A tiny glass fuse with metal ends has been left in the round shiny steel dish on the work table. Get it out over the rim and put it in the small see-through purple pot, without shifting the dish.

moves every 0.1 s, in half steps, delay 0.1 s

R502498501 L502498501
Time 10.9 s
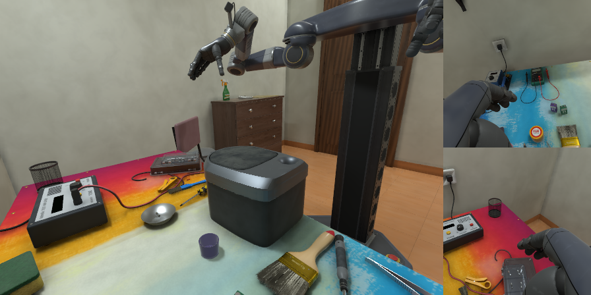C517 R488488443480588456406496535096t515488623i521606624m504606625r487607622l472604602e524475528 L571488330462592509553513584096t515512623i521394624m504394625r487393622l472396602e665492328

Rm500498500
Ri498500500m500481499r500489501l500498501
Ri496500500m500456485r500458494l502476507 L502500501
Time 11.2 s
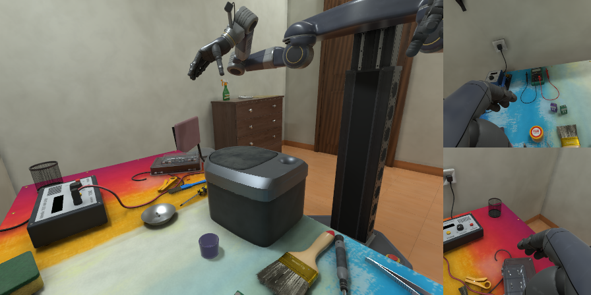C517 R488488443480588456406496535096t515488623i520606624m504593625r487599622l472602603e524475528 L571488330462592509553513584096t515512623i521394624m504394625r487393622l472396602e665492328

Ri495500500m502445462r502437467l506446496
Rm502460457r503450448l507440468
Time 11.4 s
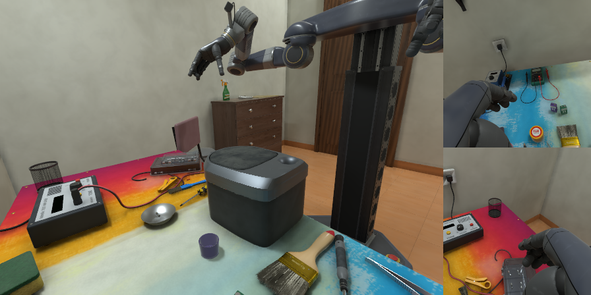C517 R488488443480588456406496535076t515488623i517605624m505552599r489549602l476561605e524475528 L571489330462592509553513584096t515512623i521394624m504394625r487393622l472396602e665492328

Ri498500500m502483470l505463455
Rl501489465
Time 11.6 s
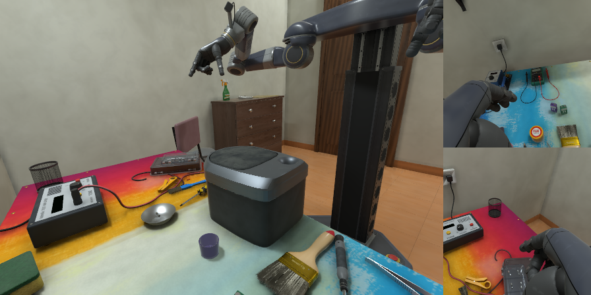C517 R488488443480588456406496535071t515488623i516605624m506544580r490539572l479538570e524475528 L571489330462592509553513584096t515512623i521394624m504394625r487393622l472396602e665492328

Rm500499494l500500486
Rt500501500i500499500m500500495r500501495l500501494
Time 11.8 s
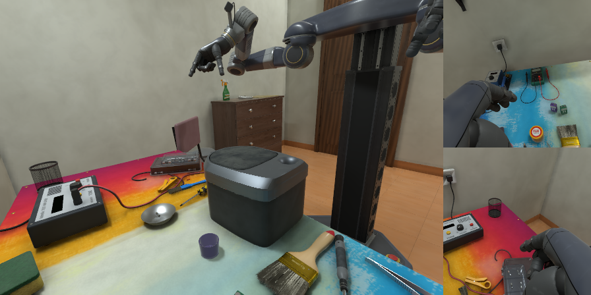C517 R488488443480588456406496535072t515488623i515605624m506543578r490539571l478538563e524475528 L571489330462592509553513584096t515512623i521394624m504394625r487393622l472396602e665492328

R497500490t500509501i500491501
R489502474t500514501i500488501
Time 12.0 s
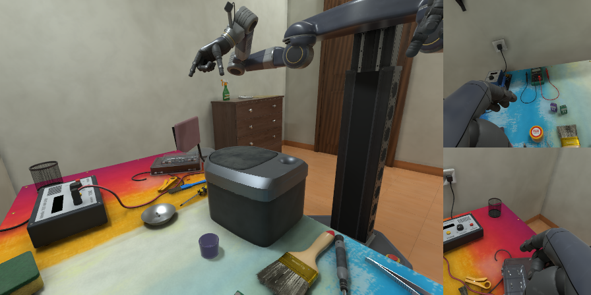C517 R488489442480588456406496535067t515491624i515602625m506543575r490540567l478539560e523475527 L571489330462592509553513584096t515512623i521394624m504394625r487393622l472396602e665492328

R474504451504490501500t500514499i500485495
R461508429512480501500t500512493i500486489e463486445
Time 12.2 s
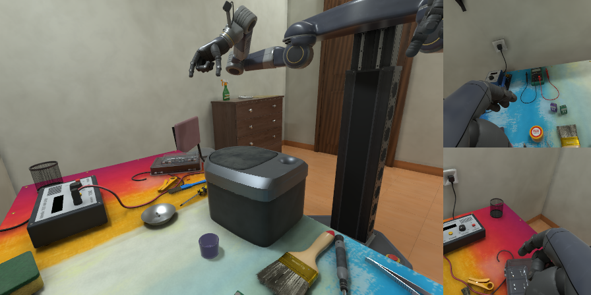C517 R485489437482588457405496532051t515501624i515591624m506543574r490540566l479539560e520474523 L571489330462592509553513584096t515512623i521394624m504394625r487393622l472396602e665492328

R456510418516472502500t500513485i500486483e464480438
R456510418516470502500t501510485i501489488e468482439
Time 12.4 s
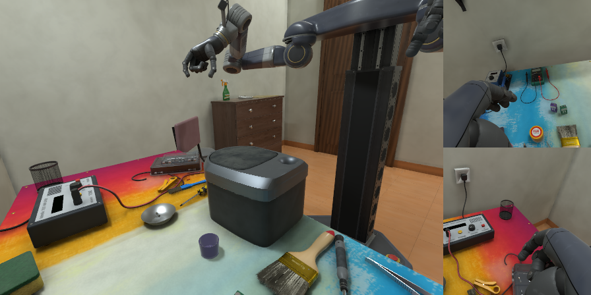C517 R479491426487592462402494519034t516512614i516578611m506543574r490540566l479539560e516472516 L571489330462592509553513584096t515512623i521394624m504394625r487393622l472396602e665492328

R460512423516470502500t501511489i501490494
R461512429516470502500t501512495i501491499
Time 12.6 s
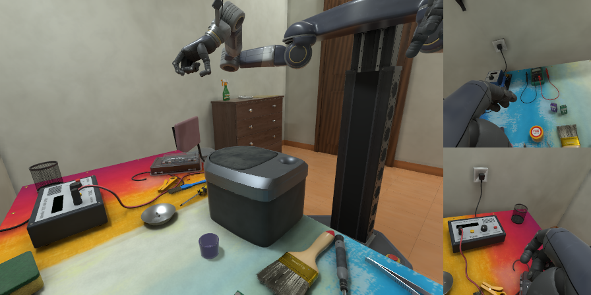C517 R476492419490593465401493510028t516516608i516574608m506543574r490540566l479539560e513470510 L571489330462592509553513584096t515512623i521394624m504394625r487393622l472396602e665492328

R462512430516470502500i502488500
R462514430516470502500t501509500i501488500e482490437
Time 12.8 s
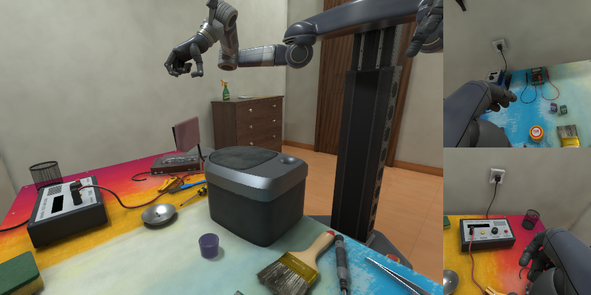C517 R470494410494596472400493495015t517525606i518565608m506543574r490540566l479539560e510470503 L571489330462592509553513584096t515512623i521394624m504394625r487393622l472396602e665492328

R462516430516468502500t501506500i501490500
R464516431516468502500t501505500
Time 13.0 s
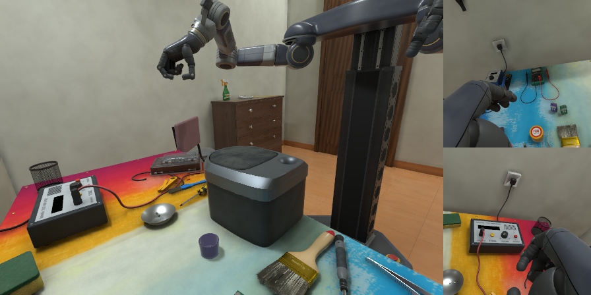C517 R467496404496597476401493486009t517528607i518560608m506543574r490540566l479539560e509469496 L571489330462592509553513584096t515512623i521394624m504394625r487393622l472396602e665493328

R464518431516470502500t500506500
R464520431516470502500t500506500
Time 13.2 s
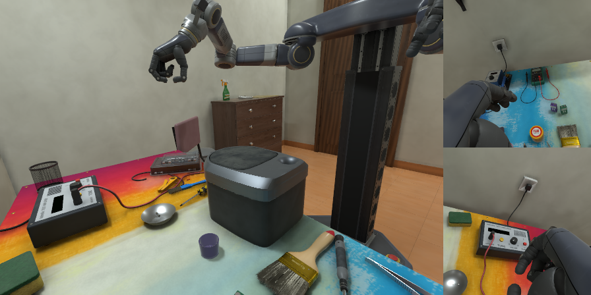C517 R463498396499598482404494474004t518532607i518558608m506543574r490540566l479539560e508469488 L571489330462592509553513584096t515512623i521394624m504394625r487393622l472396602e665492328

R464524428516470502500t500501498i501494497m500500499r500500499l500500499e497500413
R462528427516470502500t500500499i500499500m500501500l501500500e503500405
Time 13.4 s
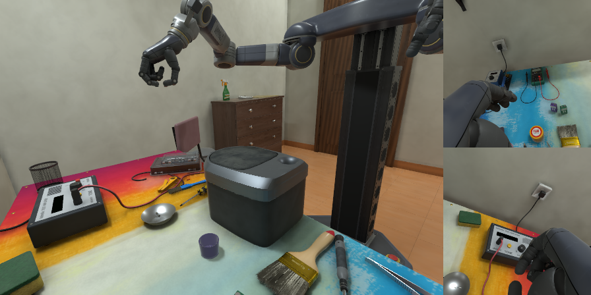C517 R458501387500599490408496460000t518534606i519555607m506543573r490540566l478539559e507469478 L571488330462592509553513584096t515512623i521394624m504394625r487393622l472396602e665492328

R462532430515470504500i500499499e510504406
R464534434513472502500t501507497i501495497m500500499r500500498l500500499
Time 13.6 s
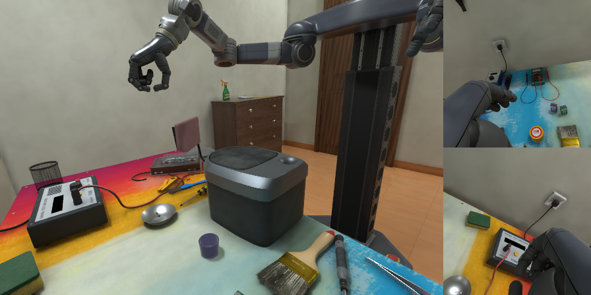C517 R454505379501600496413498450001t518534606i519556607m506544574r490540566l479539560e508469468 L571489330462592509553513584096t515512623i521394624m504394625r487393622l472396602e665493328

R474528448510480503500t500503501i500501501m500500501r500500501l499500500
R485524466506488502500t500503499i500498499m500500499r500501500l500500499
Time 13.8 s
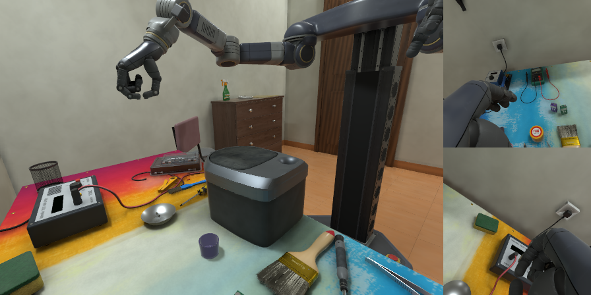C517 R451507375501600499416500445000t518538604i519554606m506543573r490540565l478539559e511470458 L571489330462592509553513584096t515512623i521394624m504394625r487393622l472396602e665492328

R492514487502494501500t499499502i499504502m500500501r500500501l500500501
R498504499
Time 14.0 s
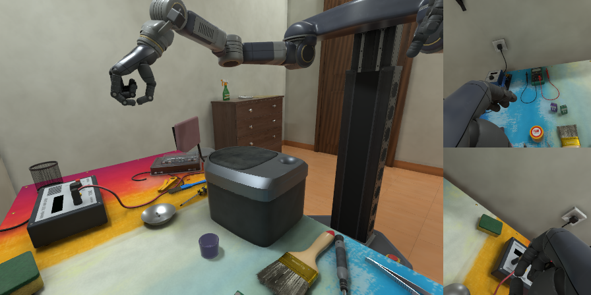C517 R450509373500600500418500443000t518538606i519556607m506544574r490540566l478539559e512471455 L571489330462592509553513584096t515512623i521394624m504394625r487393622l472396602e665492328

R500500503t500499501
hold
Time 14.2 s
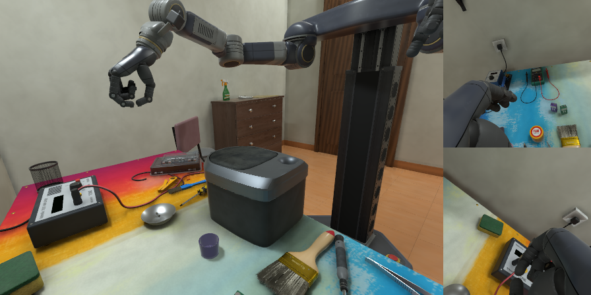C517 R450510373500600500418500443000t518537606i518557608m506544574r490540566l478539560e512471455 L571489330462592509553513584096t515512623i521394624m504394625r487393622l472396602e665492328

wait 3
R502496504
hold
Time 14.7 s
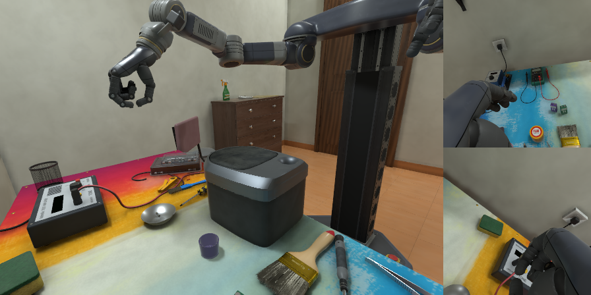C517 R450510373500600500418500443000t518537606i518557608m506544574r490540566l478539560e512471455 L571489330462592509553513584096t515512623i521394624m504394625r487393622l472396602e665492328

hold
R503498502
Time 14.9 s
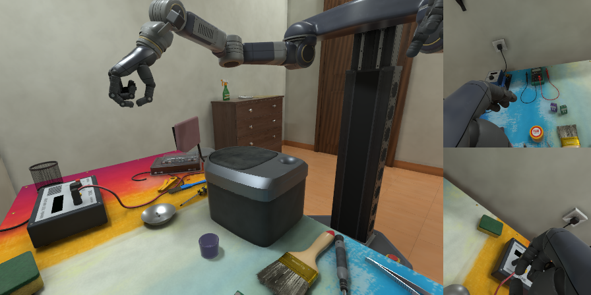C517 R450509373500600500418500443000t518537606i518557608m506544574r490540566l478539560e512471455 L571489330462592509553513584096t515512623i521394624m504394625r487393622l472396602e665492328

R503502502 L502502501
R502508504e501508496 L502508501e500510500
R502518504e502518494 L502518504e498518499
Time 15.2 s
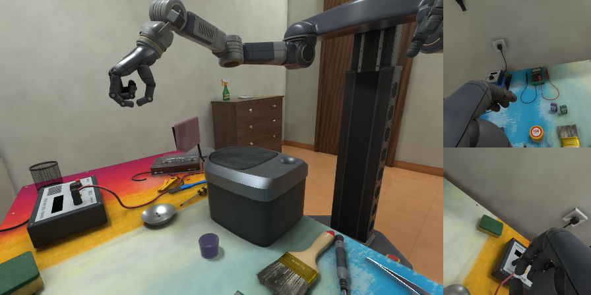C517 R450510373500600500418500443000t518537606i518557608m506544574r490540566l478539560e511472455 L571489330462592509553513584096t515512623i521394624m504394625r487393622l472396602e665493328

R500526503e502528494 L500526503e498528499
R500534503e502536494 L502534501e497536500
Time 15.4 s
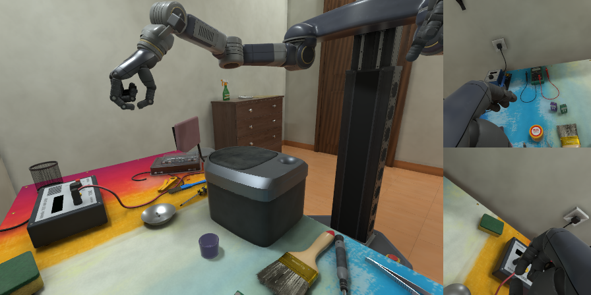C517 R450512373500600500418500443000t518537606i518557608m506544574r490540566l478539560e511475455 L571492330462592509553513584096t515512623i521394624m504394625r487393622l472396602e665496328

R502544501e501544496 L502542501e499544502
R503550502e501548496 L500548503e500548503
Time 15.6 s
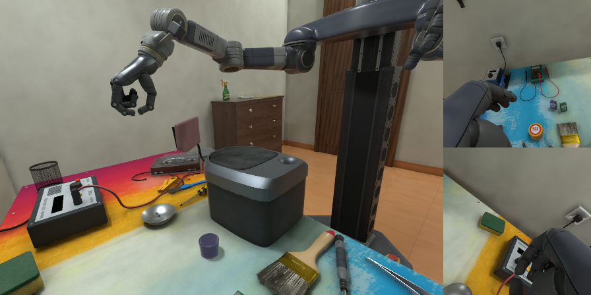C517 R450517373500600500418500443000t518537606i518557608m506544574r490540566l478539560e511479455 L571496330462592509553513584096t515512623i521394624m504394625r487393622l472396602e665501328

R503542502e501540496 L500542503e499542502
R502538504e501538496 L500538503e498540499
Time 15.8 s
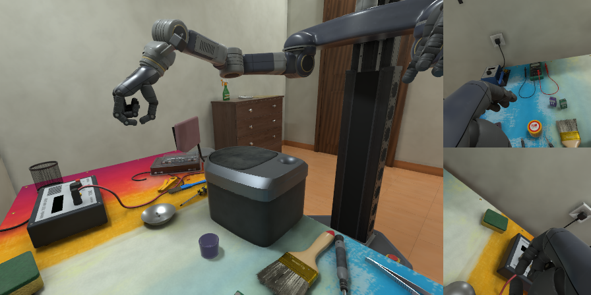C517 R450523373500600500418500443000t518537606i518557608m506544574r490540566l478539560e511484456 L571503330462592509553513584096t515512623i521394624m504394625r487393622l472396602e665506328

R500538503e502542494 L502540501e498542499
R500542503e502544494 L502540501e498544499
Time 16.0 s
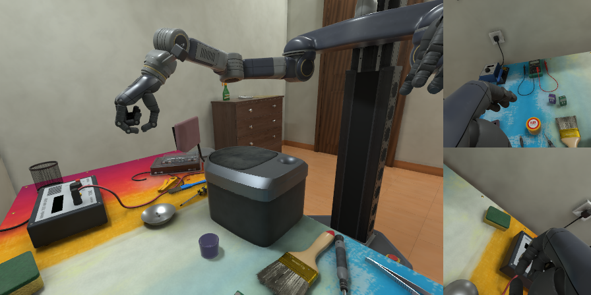C517 R450527373500600500418500443000t518537606i518557608m506544574r490540566l478539560e511488456 L571506330462592509553513584096t515512623i521394624m504394625r487393622l472396602e665511328

R503542502e502544494 L502540501e497544500
R503538502e501540496 L500538503e497540500
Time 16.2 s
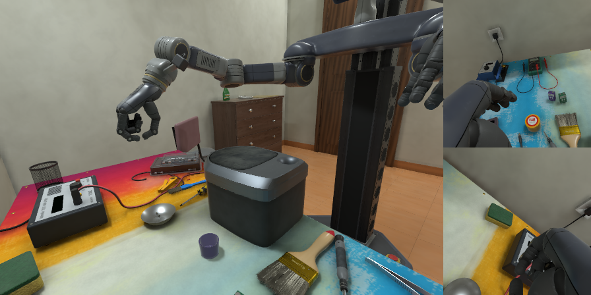C517 R450533373500600500418500443000t518537606i518557608m506544574r490540566l478539560e511493456 L571512330462592509553513584096t515512623i521394624m504394625r487393622l472396602e665515328

R502536504e502538494 L502536504e498538499
R500538503e502540494 L502538504e498540499
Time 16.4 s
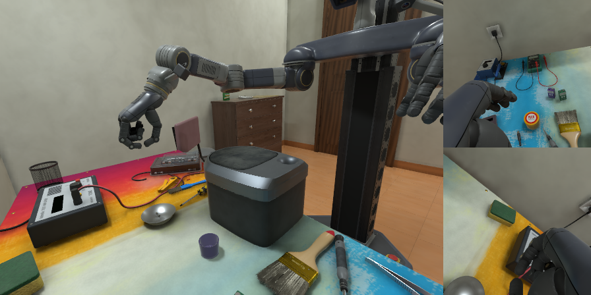C517 R451536373500600500418500443000t518537606i518557608m506544574r490540566l478539560e511497456 L571515330462592509553513584096t515512623i521394624m504394625r487393622l472396602e665520328

R500538503e502542494 L502538501e498540499
R502538501e502542494 L500540500e498540499
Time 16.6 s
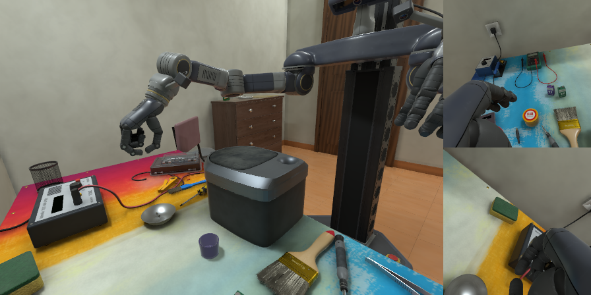C517 R450540373500600500418500443000t518537606i518557608m506544574r490540566l478539560e511502455 L571520330462592509553513584096t515512623i521394624m504394625r487393622l472396602e665524328

R503542502e501544496 L500542503e498544499
R503542502e501546496 L500542503e497544500
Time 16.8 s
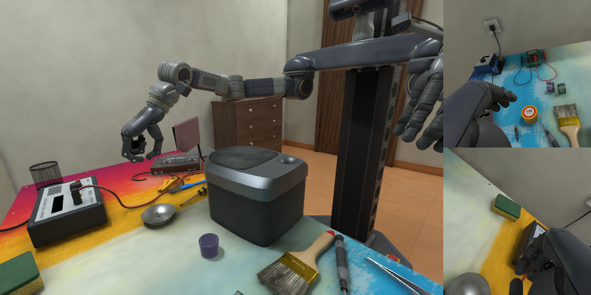C517 R450545373500600500418500443000t518537606i518557608m506544574r490540566l478539560e511507456 L571524330462592509553513584096t515512623i521394624m504394625r487393622l472396602e665529328

R500538503e502540494 L502538501e497540500
R500538503e502538494 L502538501e498540499
